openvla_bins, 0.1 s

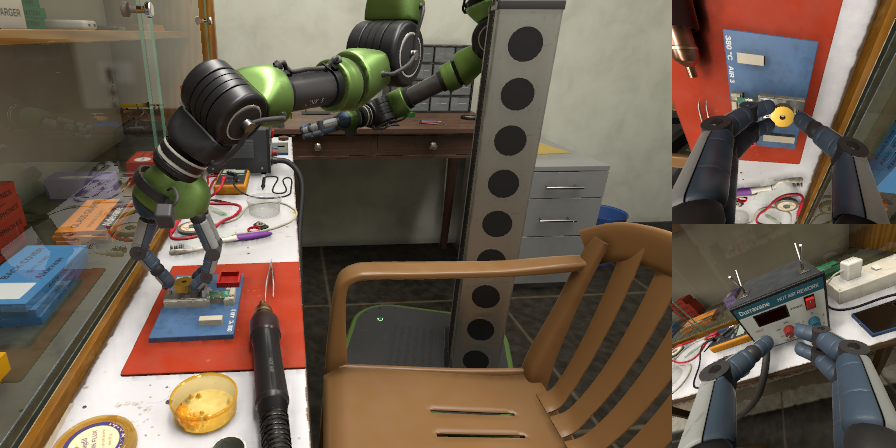R -80 -255 1276, -96 26 1, -3 -14 99, 22, tips 0 -20 146, 12 19 146, -12 19 146. L -202 69 614, -1 93 38, -99 3 -12, 20, tips 0 19 145, 12 -18 147, -12 -17 147. Base. Camera 348, 2 -93 -38

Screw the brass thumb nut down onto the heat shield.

128 128 128 128 128 128 45 128 128 128 128 128 128 128 128 128 128 128 128 128 106 119 43 128 128 128 128 128 128 128 128 128 128 128 128
